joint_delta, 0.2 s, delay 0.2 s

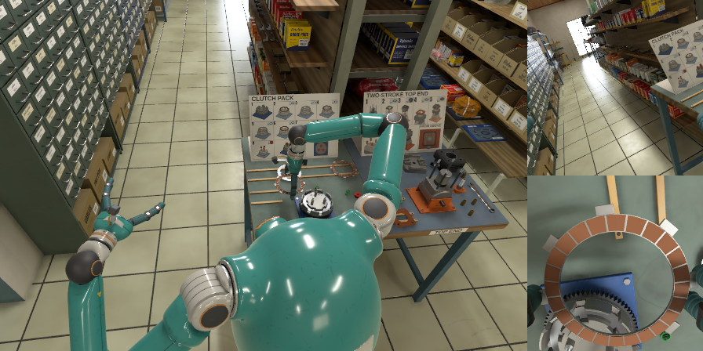R joints 107 73 -94 117 102 -74 87, 410 -210 120, 1 2 -100, 92 -40 0, 112, tips 0 -66 146, 12 67 146, -12 60 147. L joints -6 52 53 137 -76 53 -124, 360 334 337, 81 -58 -7, -56 -75 -36, 126, tips 0 75 145, 12 -74 147, -12 -74 147. Torso joints 476. Base. Camera -322 289 1011, 64 -33 -70, -43 -90 4

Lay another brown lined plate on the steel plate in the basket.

R478662499623490496453485t500513502i500483503m500496501 L500500500500499500501500 B500500500
